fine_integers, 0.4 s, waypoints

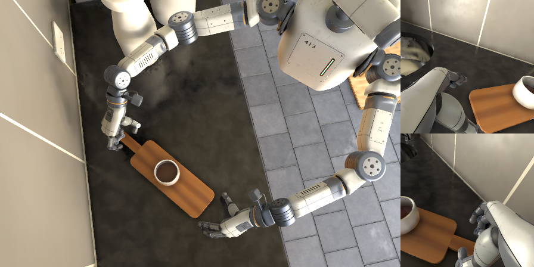R 596 -361 69, 6 44 -90, 99 -12 1, 33, tips 16 14 109, 16 80 110, 6 44 74, -10 40 66, -21 39 60. L 631 -8 68, -6 -71 -70, -100 9 -1, 96, tips 15 12 123, 21 -105 125, 4 -106 125, -12 -107 122, -29 -104 102. Camera 698 -15 1109, -23 -15 -96, -55 83 0
59635,-36138,6929,-20907,-18651,-4989,3292,1563,1388,10887,1552,7991,10964,613,4369,7430,-1001,4021,6597,-2096,3907,5960,63101,-751,6788,16680,-18261,7021,9600,1524,1200,12305,2064,-10453,12460,433,-10631,12550,-1233,-10699,12174,-2854,-10420,10236

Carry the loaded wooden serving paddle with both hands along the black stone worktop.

59634,-36158,6927,-20908,-18650,-4990,3334,1560,1341,10917,1553,8008,10968,615,4368,7420,-1006,4023,6588,-2132,3942,5877,63155,-420,6798,16597,-18355,6989,9600,1424,500,12405,2164,-10853,12260,434,-9931,12550,-1233,-10399,12174,-2754,-9920,10536
